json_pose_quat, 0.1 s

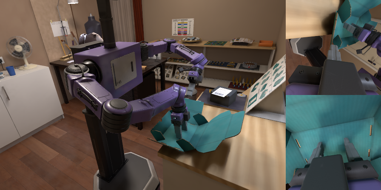R 447 -8 17, 15 0 -99, -3 -100 0, 59. L 411 204 125, -2 -66 -75, -2 -75 66, 0. Base. Camera 678 -673 573, -50 75 -44, 85 53 -7
{"right": {"position": [0.447, -0.008, 0.017], "rotation": [0.001, 0.997, -0.014, 0.073], "gripper": 0.059}, "left": {"position": [0.411, 0.204, 0.125], "rotation": [0.353, 0.935, -0.012, -0.003], "gripper": 0.000}, "base": [0.000, 0.000, 0.000]}

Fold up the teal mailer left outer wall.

{"right": {"position": [0.446, -0.008, 0.011], "rotation": [0.001, 0.997, -0.014, 0.070]}, "left": {"position": [0.412, 0.203, 0.107], "rotation": [0.371, 0.929, -0.012, -0.005], "gripper": 0.028}}
